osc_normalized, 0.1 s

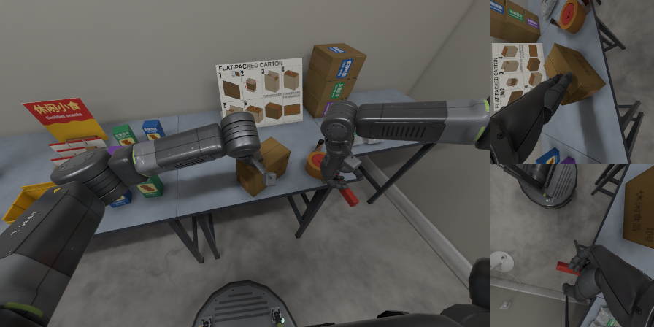R 371 -358 939, -18 -81 -55, 11 54 -83, 32, tips 15 23 124, 21 70 125, 4 70 125, -13 71 121, -28 73 109. L 444 -22 944, 14 47 -87, -64 72 28, 29, tips 55 -104 74, 27 -144 96, 5 -152 103, -18 -144 97, -40 -123 85. Base. Head -6 46. Camera 92 -10 1373, 66 -7 -75, -11 -99 0

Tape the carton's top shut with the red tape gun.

[-0.034, -0.044, -0.021, -0.038, 0.150, 0.073, 0.34, 0.000, 0.000, 0.000, 0.000, 0.000, 0.000, 0.000, 0.000, 0.000, 0.000, 0.000, 0.000, 0.000, 0.000, 0.000, 0.000, 0.000, 0.000, 0.000, 0.000, 0.000, 0.70, 0.000, 0.000, 0.000, 0.000, 0.000, 0.000, 0.000, 0.000, 0.000, 0.000, 0.000, 0.000, 0.000, 0.000, 0.000, 0.000, 0.000, 0.000, 0.000, 0.000]
